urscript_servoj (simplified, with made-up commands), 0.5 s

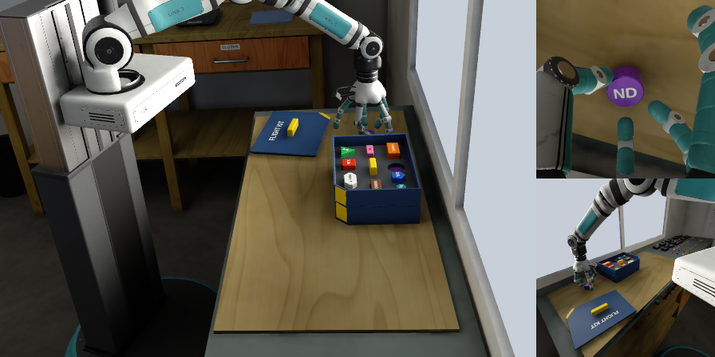R joints -38 67 62 0 52 -42, 597 423 858, 0 0 -100, 17 98 0, 49, tips 0 -33 146, 85 -28 146, 19 26 147, -19 26 147, -80 -26 147. Torso joints 761. Base. Camera 1029 -1208 1708, -37 78 -52, 92 38 -8
servoj([-0.6653, 1.1638, 1.0749, 0.0038, 0.9001, -0.7335])
rq_move(175)
set_thumb([0.000, -0.033, 0.146])
set_index([0.085, -0.028, 0.146])
set_middle([0.019, 0.026, 0.147])
set_ring([-0.019, 0.026, 0.147])
set_little([-0.080, -0.026, 0.147])
set_torso([0.761])
set_base([0.000, 0.000, 0.0000])

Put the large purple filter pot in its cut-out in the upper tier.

servoj([-0.6641, 1.2064, 1.0473, 0.0039, 0.8851, -0.7347])
set_index([0.075, -0.024, 0.146])
set_middle([0.019, 0.027, 0.147])
set_little([-0.072, -0.023, 0.147])
